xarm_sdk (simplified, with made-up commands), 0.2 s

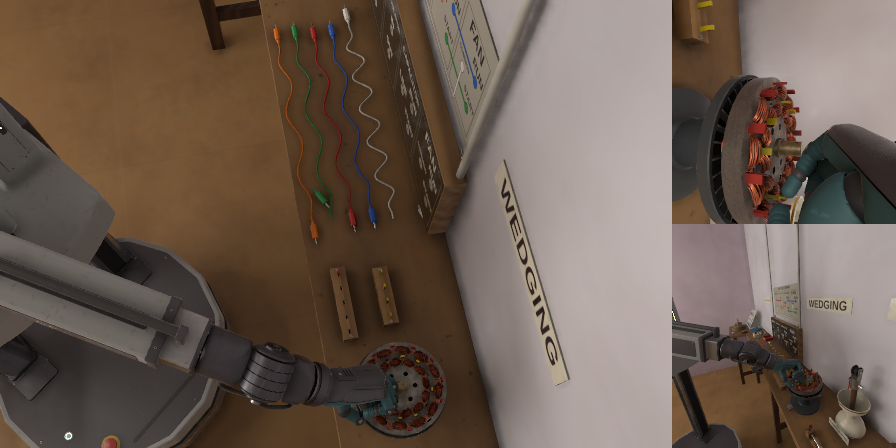R 677 246 146, 67 -18 -72, 31 95 5, 0, tips 19 36 105, 19 59 104, 6 36 86, -8 31 78, -18 32 70. Base. Camera 694 116 1342, -22 27 -94, 77 64 0
arm.set_servo_cartesian([677.4, 245.5, 146.3, 175.7, 44.1, 158.6])
arm.set_gripper_position(0)
arm.move_thumb(19.3, 36.3, 105.1)
arm.move_index(19.1, 58.8, 104.0)
arm.move_middle(6.1, 36.4, 86.3)
arm.move_ring(-8.5, 31.2, 78.1)
arm.move_little(-18.3, 32.1, 70.3)
base.move(0.0, 0.0, 0.0)

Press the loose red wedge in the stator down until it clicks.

arm.set_servo_cartesian([660.2, 264.9, 167.1, 175.7, 44.2, 157.1])
arm.set_gripper_position(15)
arm.move_thumb(25.3, 31.5, 108.5)
arm.move_index(19.0, 58.9, 104.0)
arm.move_middle(5.8, 35.8, 86.2)
arm.move_ring(-8.3, 31.3, 77.8)
arm.move_little(-17.9, 32.3, 70.8)
